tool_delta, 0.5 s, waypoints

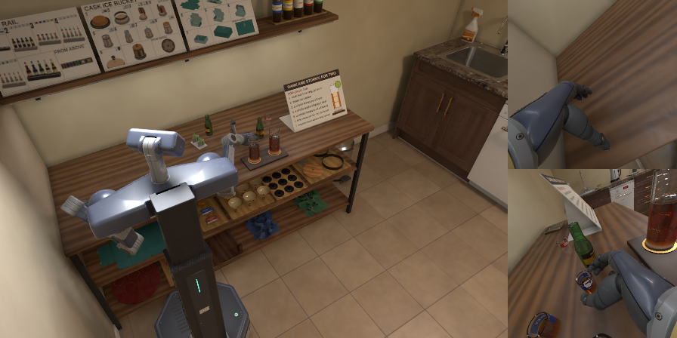R -72 1289 1739, -7 59 81, 100 0 8, 48, tips 15 16 124, 24 79 125, 6 78 125, -10 40 66, -22 39 59. L -808 1265 1091, 3 100 2, 45 1 -89, 96, tips 15 12 123, 21 -106 124, 4 -106 125, -13 -107 122, -28 -104 102. Base. Camera 1328, -2 67 74, 100 3 0

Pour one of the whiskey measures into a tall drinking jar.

R500500508500500500496t500504500i500496500m500496500r500500500l500500500 L500500500 B500500500
